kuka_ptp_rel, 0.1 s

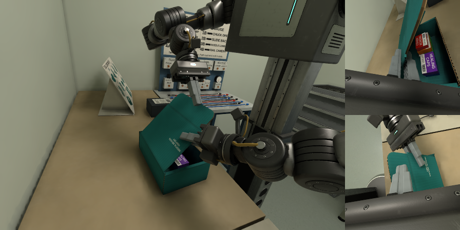R joints 65 18 -76 112 -61 -19 80, 419 70 247, 2 65 -76, 100 -2 1, 0. L joints 51 48 -104 101 9 13 2, 462 106 150, 28 -91 -30, -70 1 -71, 8. Torso joints 930. Base. Camera 690 432 394, -43 -80 -41, -90 43 10

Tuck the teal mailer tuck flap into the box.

R: PTP_REL {A1 -0.03, A2 -0.22, A3 0.00, A4 -0.15, A5 0.02, A6 -0.09, A7 0.00}
L: PTP_REL {A1 0.03, A2 -0.06, A3 0.00, A4 0.09, A5 -0.04, A6 -0.18, A7 -0.02}
L: GRIP(0.5)
